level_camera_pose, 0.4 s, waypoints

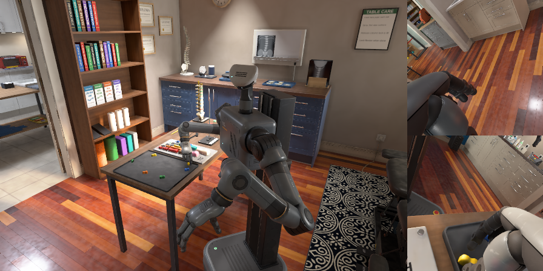R -102 807 1440, 3 100 -6, 14 -6 -99, 9, tips 17 29 124, 25 65 125, 6 44 75, -13 40 67. L -16 574 575, 0 100 0, 95 0 32, 96, tips 17 13 122, 29 -106 123, 6 -107 125, -18 -107 121. Base. Camera 833, 0 39 92, 100 1 0
R475702610503600494514494401009t500500500i500500500m500500500r500500500 L496644394500600500595500532096t500500500i500500500m500500500r500500500 B500500500

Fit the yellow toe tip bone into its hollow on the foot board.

R475702610503600494514494401002t500505500i499496500m500501500 L496643394500600500595500531096
